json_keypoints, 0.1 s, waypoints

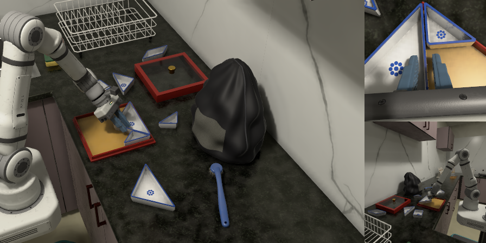R 477 106 40, 45 -46 -77, -72 -70 -1, 20. Base. Camera 74 -1092 1166, 36 66 -66, 89 -45 3
{"arm": {"points": [423.6, 160.7, 132.2, 491.7, 119.6, 40.2, 463.2, 92.1, 39.9]}, "base": [0.0, 0.0, 0.000]}

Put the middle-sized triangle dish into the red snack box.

{"arm": {"points": [423.4, 160.7, 152.1, 491.7, 119.6, 60.2, 463.2, 92.1, 59.9]}, "base": [-0.1, 0.1, 0.001]}
